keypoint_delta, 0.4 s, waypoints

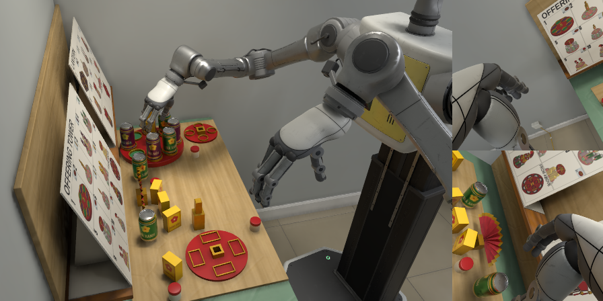R -208 702 1118, -29 96 8, -52 -9 -85, 71, tips 11 7 134, 26 94 135, 7 94 136, -11 43 71. L 123 433 515, 0 100 0, 90 0 43, 104, tips 9 10 133, 25 -112 135, 7 -113 135, -11 -113 131. Base. Camera 948, 2 59 81, 100 -4 0

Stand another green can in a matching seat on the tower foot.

R503547356489498506519505481t500500500i500500500m500500499r500500499 L500500499500501501500501501 B500500500
